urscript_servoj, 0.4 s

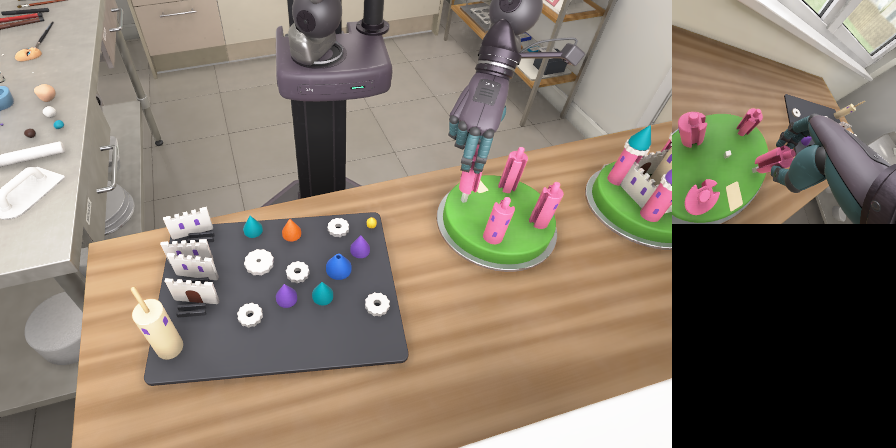R joints -58 30 -30 87 -24 52 78, 553 241 150, 0 0 -100, 85 -52 0, 27, tips 15 26 124, 24 67 125, 6 67 125, -10 43 56, -22 42 51. Torso joints 658. Camera 1131 -50 678, -65 5 -76, 9 100 -1
servoj([-1.0061, 0.5299, -0.5190, 1.5185, -0.4201, 0.9006, 1.3586])
rq_move(185)
set_thumb([0.015, 0.026, 0.124])
set_index([0.024, 0.067, 0.125])
set_middle([0.006, 0.067, 0.125])
set_ring([-0.010, 0.043, 0.056])
set_little([-0.022, 0.042, 0.051])
set_torso([0.658])

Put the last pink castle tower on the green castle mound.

servoj([-1.0088, 0.5304, -0.5139, 1.5223, -0.4176, 0.9004, 1.3570])
rq_move(224)
set_thumb([0.016, 0.043, 0.120])
set_index([0.023, 0.059, 0.123])
set_middle([0.006, 0.058, 0.122])
set_ring([-0.010, 0.041, 0.057])
set_little([-0.021, 0.042, 0.051])
